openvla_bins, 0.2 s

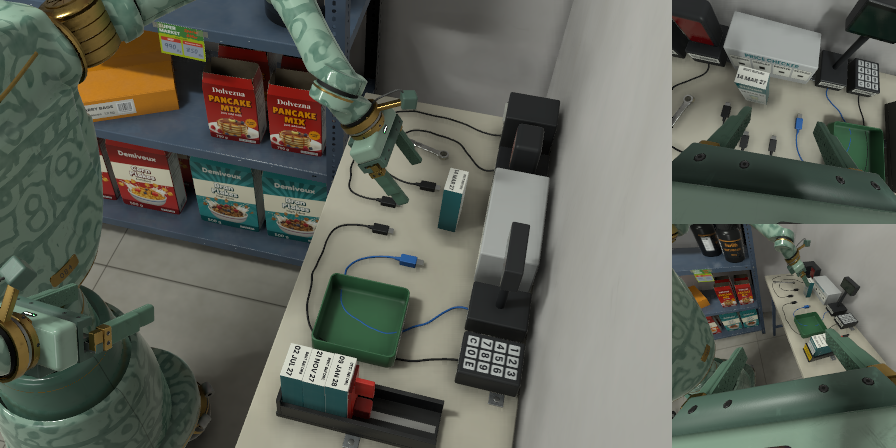R -271 95 904, 48 -22 85, 88 16 -45, 110. L 121 -80 1312, 57 65 51, -29 74 -61, 87. Base. Camera 1124, 0 -63 -77

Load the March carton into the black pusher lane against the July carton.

128 128 128 128 128 128 255 151 114 153 128 129 129 204 128 128 128
